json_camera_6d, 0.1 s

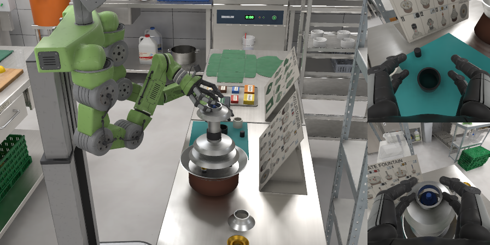R 118 -78 1728, 79 60 -15, -47 44 -76, 41, tips 18 -29 146, 18 29 146, -18 33 147, -18 -33 147. L 192 -11 2219, 63 72 -30, -70 36 -61, 86, tips 19 51 147, 18 -51 147, -18 -50 146, -18 50 147. Base. Camera 1149, -3 -87 -48
{"right": {"position": [0.118, -0.078, 1.728], "rotation": [0.390, -0.672, -0.629, -0.474, 0.439, -0.763], "gripper": 0.041, "thumb": [0.018, -0.029, 0.146], "index": [0.018, 0.029, 0.146], "middle": [-0.018, 0.033, 0.147], "ring": [-0.018, -0.033, 0.147]}, "left": {"position": [0.192, -0.011, 2.219], "rotation": [0.331, -0.594, -0.733, -0.702, 0.364, -0.612], "gripper": 0.086, "thumb": [0.019, 0.051, 0.147], "index": [0.018, -0.051, 0.147], "middle": [-0.018, -0.050, 0.146], "ring": [-0.018, 0.050, 0.147]}, "base": [0.000, 0.000, 0.000]}

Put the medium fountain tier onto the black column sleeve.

{"right": {"position": [0.117, -0.075, 1.730], "rotation": [0.375, -0.685, -0.624, -0.474, 0.437, -0.764], "gripper": 0.042, "thumb": [0.018, -0.029, 0.146], "index": [0.018, 0.029, 0.146], "middle": [-0.018, -0.007, 0.131], "ring": [-0.018, 0.007, 0.131]}, "left": {"position": [0.192, -0.011, 2.219], "rotation": [0.331, -0.594, -0.733, -0.702, 0.364, -0.612], "gripper": 0.085, "thumb": [0.019, 0.051, 0.147], "index": [0.018, -0.051, 0.147], "middle": [-0.018, -0.050, 0.146], "ring": [-0.018, 0.051, 0.147]}, "base": [0.000, 0.000, 0.000]}
